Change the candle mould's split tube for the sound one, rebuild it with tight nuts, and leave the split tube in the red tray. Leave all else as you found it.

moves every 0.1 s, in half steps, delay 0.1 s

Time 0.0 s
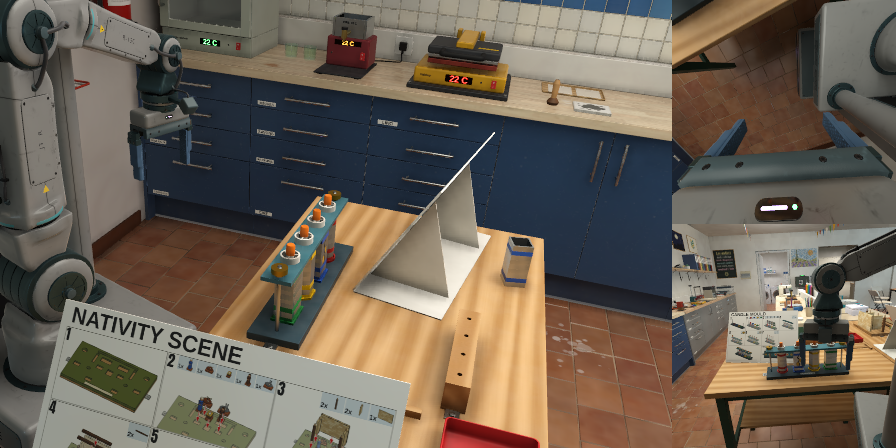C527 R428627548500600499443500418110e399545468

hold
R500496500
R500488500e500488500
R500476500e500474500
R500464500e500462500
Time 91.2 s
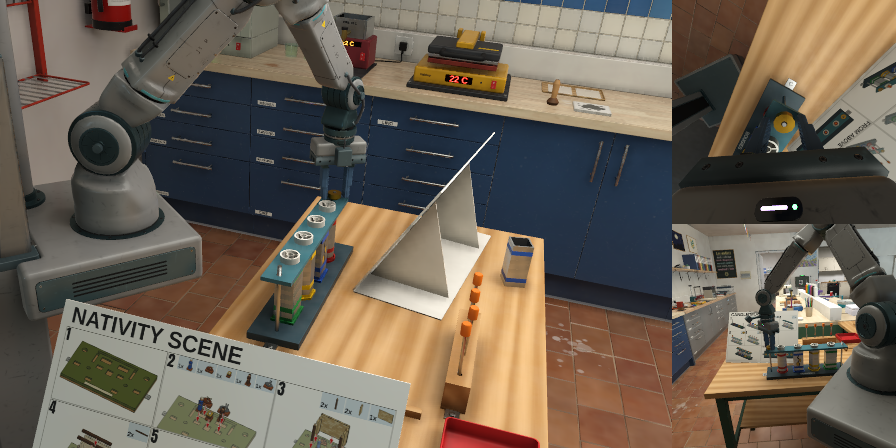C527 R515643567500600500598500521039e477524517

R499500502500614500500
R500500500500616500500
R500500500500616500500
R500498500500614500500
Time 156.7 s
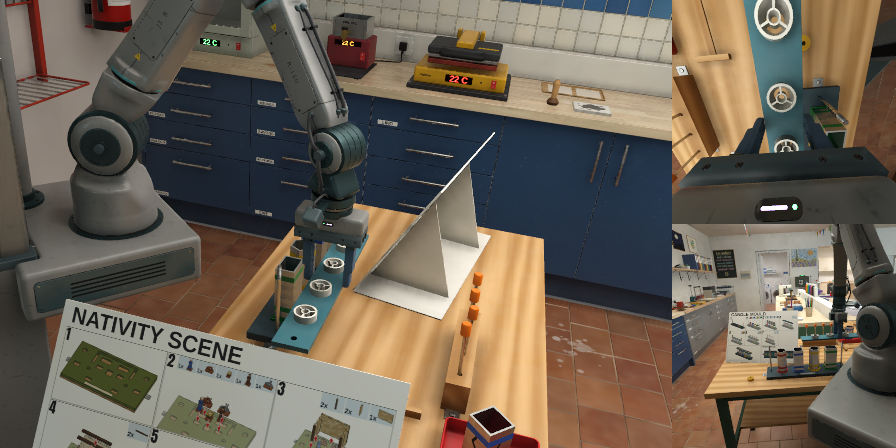C527 R510641480500600500404500528055e462514512

R488478553
R492480554
R492482554
R491484556
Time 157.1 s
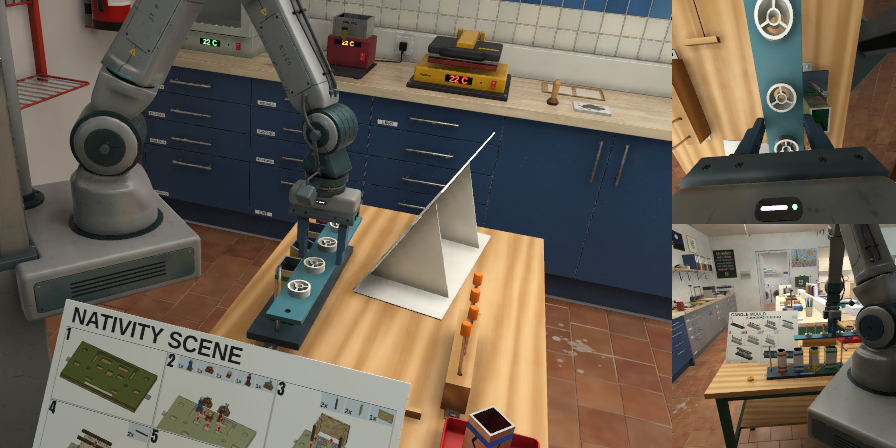C527 R508637490500600500404500528055e457511516

R491486556
R493486556
R493488556
R491490556
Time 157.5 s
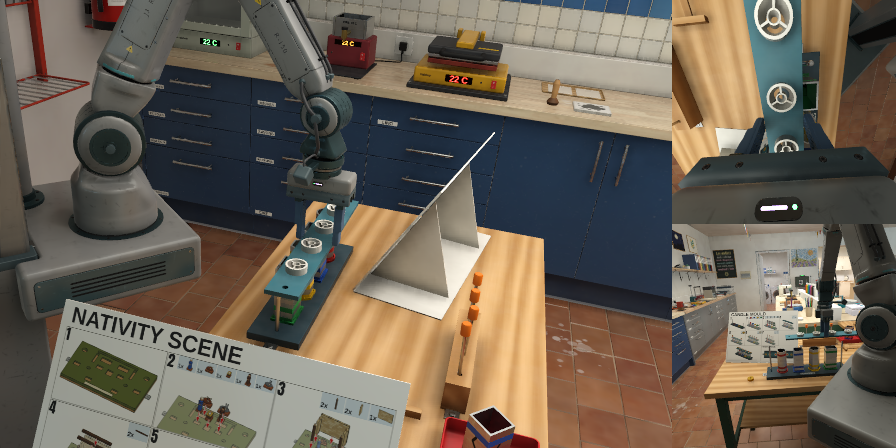C527 R506634502500600499404500528055e452509520

R491490556
R491488556
R491488556
R491490556
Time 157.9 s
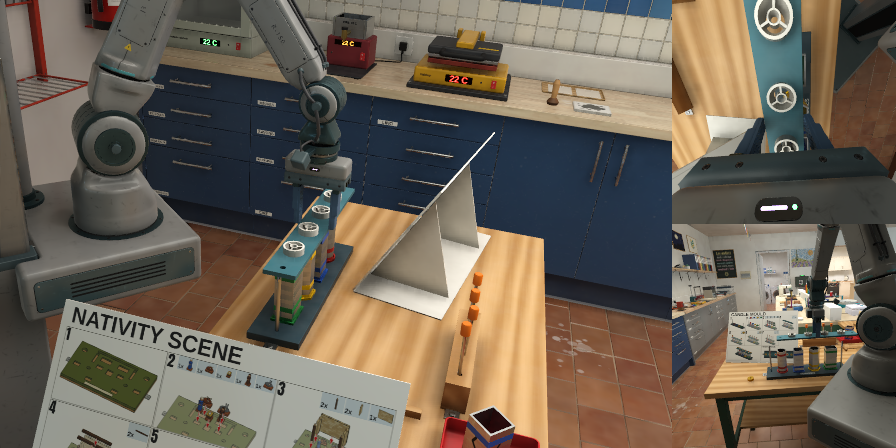C527 R505633513500600499404500528055e447508524

R492496554
R491502549
R493512531
R499520512
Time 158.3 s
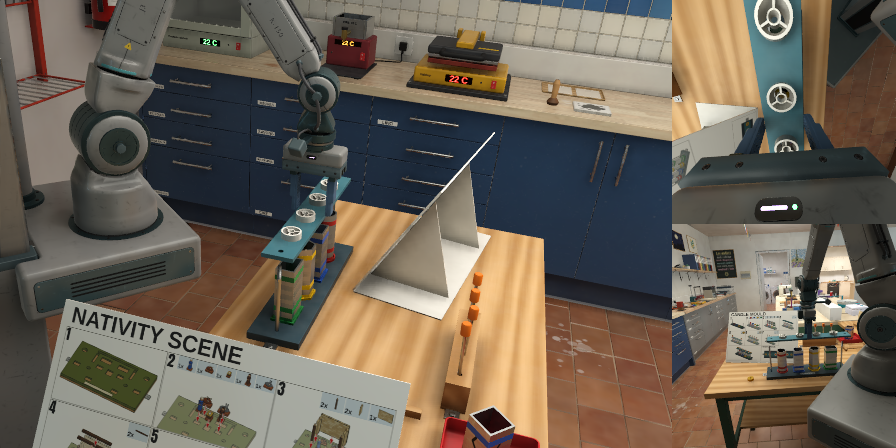C527 R503632525500600499404500528055e445507527

R502524501
R501520498
R498510499
hold
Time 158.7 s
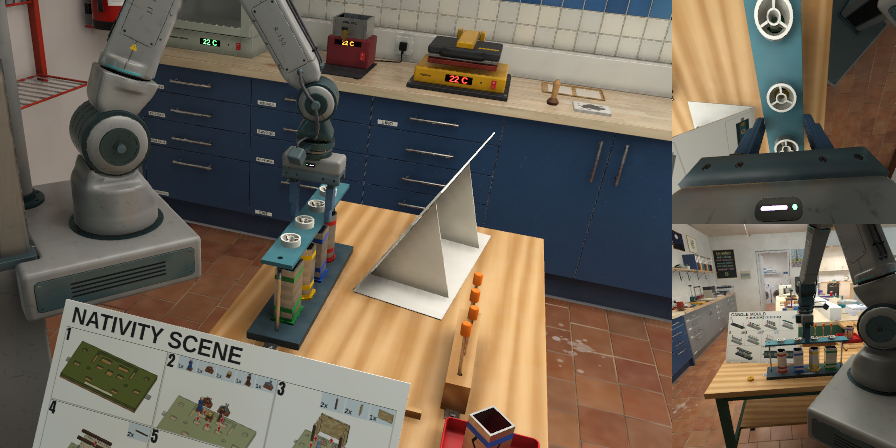C527 R503637526500600499404500527055e449509529

hold
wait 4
R502500501
hold
R502500501
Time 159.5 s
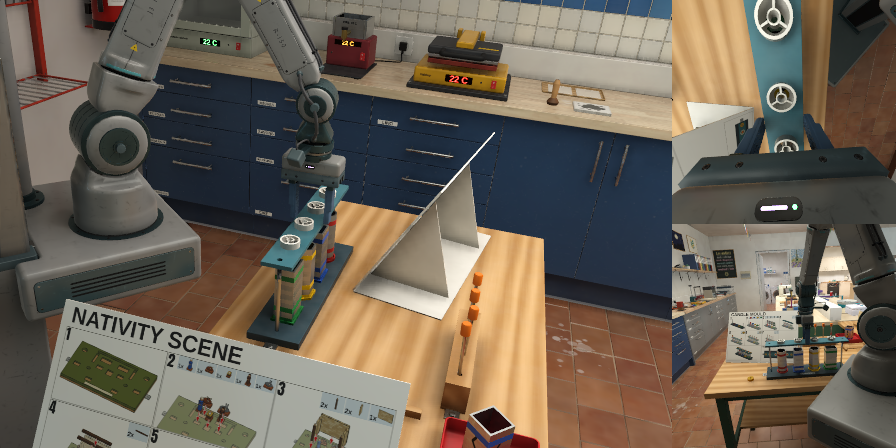C527 R503638526500600500404500527055e449509529

hold
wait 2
R500504500
R499510498
R499514498
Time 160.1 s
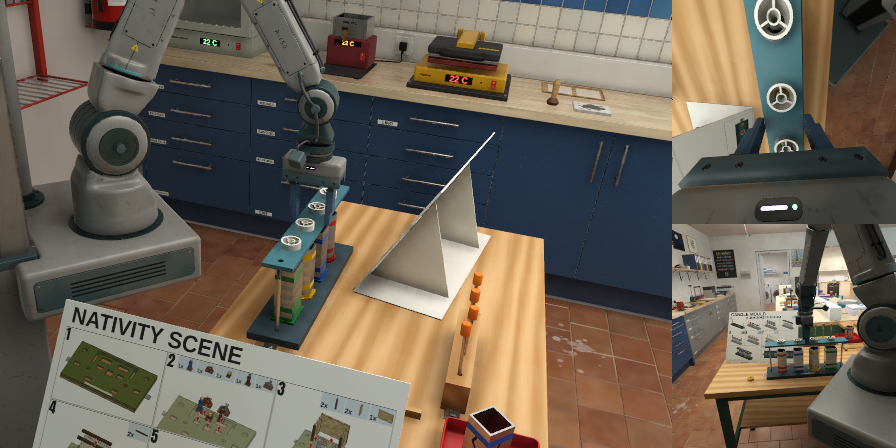C527 R503639526500600500404500527055e450509530

R500514500
R500516500
R500518500
R500520500e520508495
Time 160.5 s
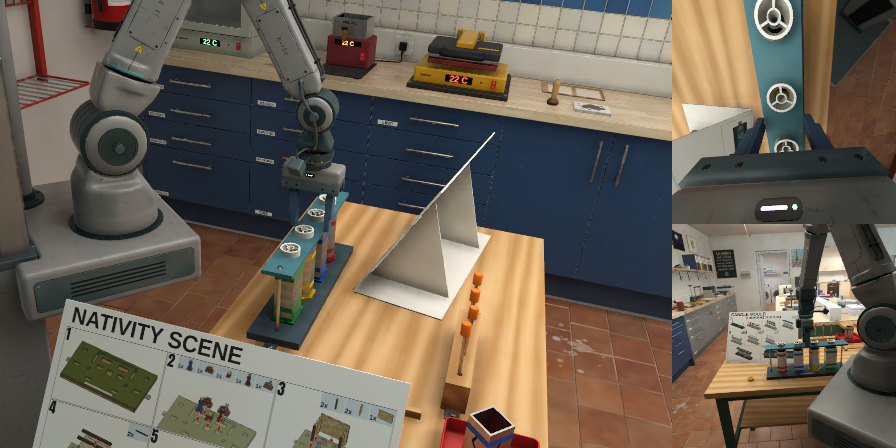C527 R503642526500600500404500528055e453511531

R500518500e520508495
R500512500e513506499
Re506504502
hold
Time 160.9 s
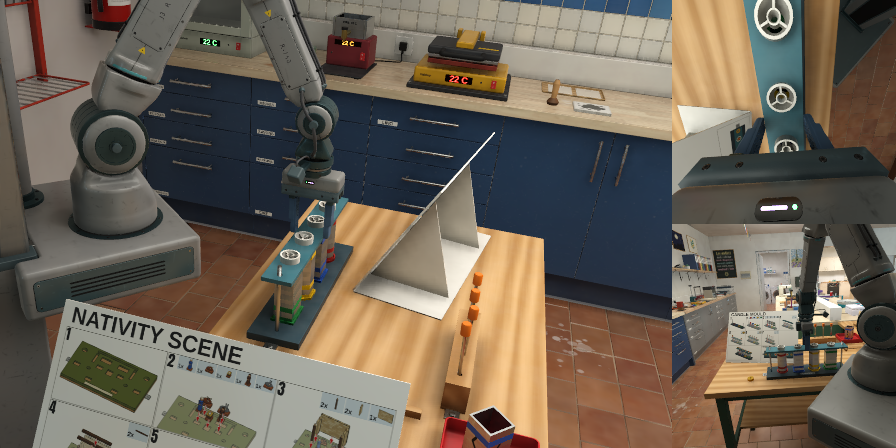C527 R503645526500600500404500528055e456512530

hold
R498510499500500500520
hold
hold
R500498500
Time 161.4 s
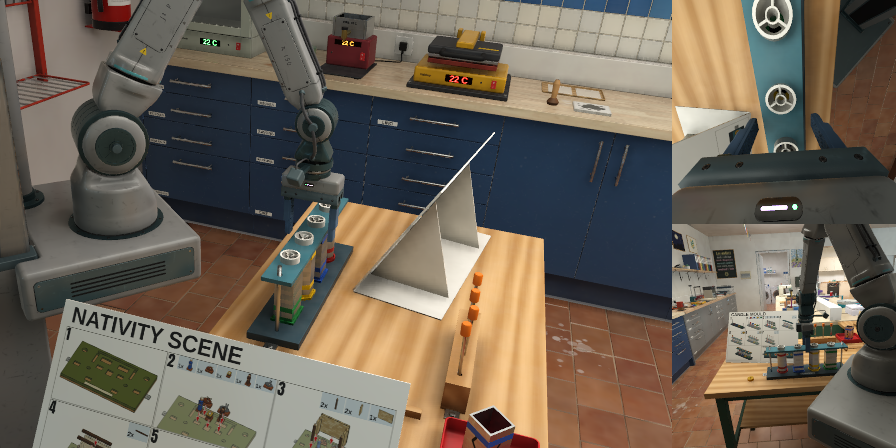C527 R503647526500600500404500528075e457513530

R500484500
R502462501
R500448494500498500500
R498450483500492500500
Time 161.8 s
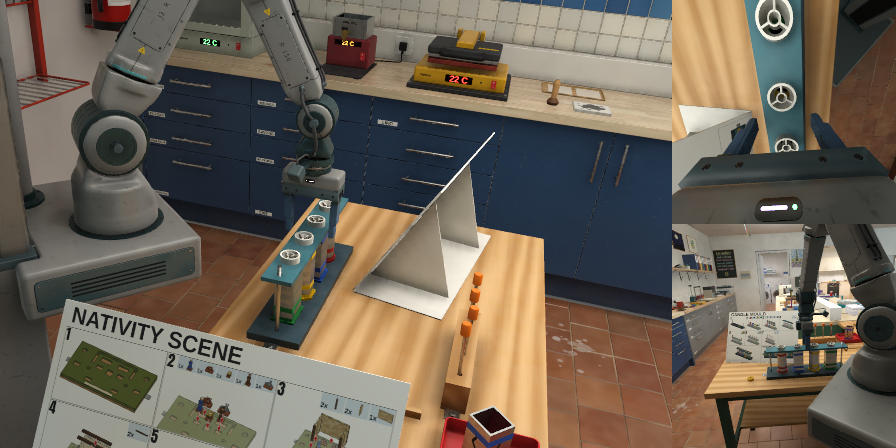C527 R503642526500600500404500527075e451510529

R499464456500480500466
R499480421500464500500
R497494396500454500500
R498500387500450500500
